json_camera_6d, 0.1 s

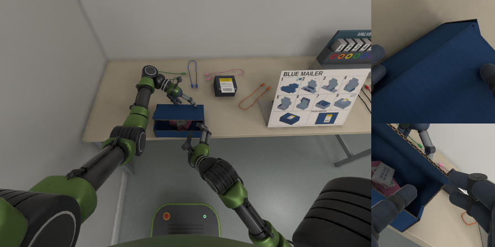R 41 28 659, -5 -73 68, 69 -52 -51, 34, tips 0 -26 145, 12 25 147, -12 24 146. L 4 -103 869, 55 47 69, 71 17 -68, 102, tips 0 60 145, 12 -58 147, -12 -59 147. Base. Head 0 58. Camera 1576, 0 -53 -85
{"right": {"position": [0.041, 0.028, 0.659], "rotation": [-0.725, -0.441, -0.529, 0.687, -0.521, -0.507], "gripper": 0.034, "thumb": [0.000, -0.026, 0.145], "index": [0.012, 0.025, 0.147], "middle": [-0.012, 0.024, 0.146]}, "left": {"position": [0.004, -0.103, 0.869], "rotation": [0.441, -0.864, 0.244, 0.711, 0.171, -0.682], "gripper": 0.102, "thumb": [0.000, 0.060, 0.145], "index": [0.012, -0.058, 0.147], "middle": [-0.012, -0.059, 0.147]}, "base": [0.000, 0.000, 0.000], "head": [0.002, 1.014]}

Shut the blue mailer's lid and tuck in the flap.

{"right": {"position": [0.002, 0.016, 0.641], "rotation": [-0.924, -0.227, -0.309, 0.377, -0.682, -0.627], "gripper": 0.034, "thumb": [0.000, -0.026, 0.146], "index": [0.012, 0.026, 0.147], "middle": [-0.012, 0.025, 0.146]}, "left": {"position": [0.004, -0.103, 0.869], "rotation": [0.443, -0.863, 0.242, 0.711, 0.173, -0.681], "gripper": 0.101, "thumb": [0.000, 0.060, 0.146], "index": [0.012, -0.058, 0.147], "middle": [-0.012, -0.059, 0.147]}, "base": [0.000, 0.000, 0.000], "head": [-0.001, 1.013]}
